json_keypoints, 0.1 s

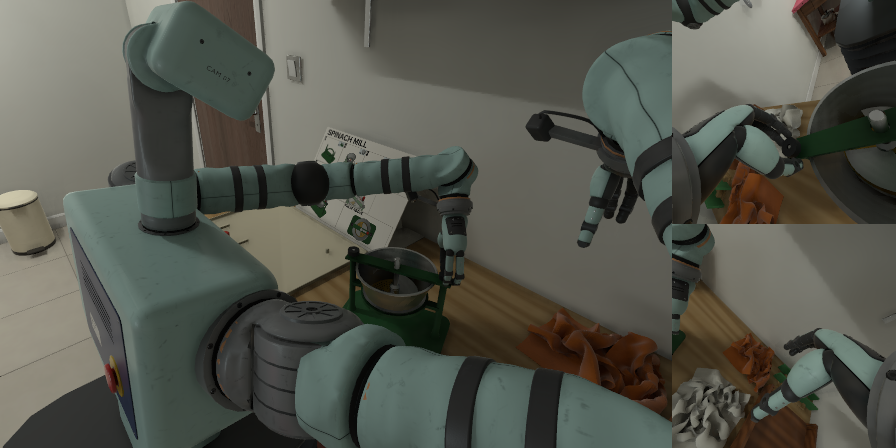R 441 -347 397, 0 0 -100, 100 0 0, 81, tips 13 -10 103, 18 89 104, 3 89 105. L 488 -129 176, -1 0 -100, 65 76 0, 30, tips 12 -17 104, 18 -61 106, 3 -59 105. Base. Camera -69 -441 629, 57 65 -50, 75 -66 0
{"right": {"points": [441.7, -346.9, 516.5, 391.2, -346.8, 396.6, 491.8, -346.8, 396.4], "thumb": [12.6, -10.3, 103.3], "index": [17.8, 89.0, 104.3], "middle": [3.4, 89.5, 105.3]}, "left": {"points": [489.1, -129.2, 295.5, 504.8, -110.0, 175.5, 472.2, -148.3, 175.6], "thumb": [11.7, -17.1, 104.1], "index": [18.4, -61.2, 105.8], "middle": [2.8, -58.8, 105.1]}, "base": [0.0, 0.0, 0.000]}

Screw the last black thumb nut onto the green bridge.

{"right": {"points": [441.7, -347.0, 516.5, 391.1, -346.9, 396.6, 491.7, -346.9, 396.4]}, "left": {"points": [488.9, -129.5, 295.6, 505.7, -108.8, 175.5, 470.9, -150.0, 175.7], "thumb": [12.7, -16.4, 104.1], "index": [18.3, -62.9, 105.8], "middle": [3.8, -62.8, 105.1]}, "base": [0.0, -0.1, 0.000]}
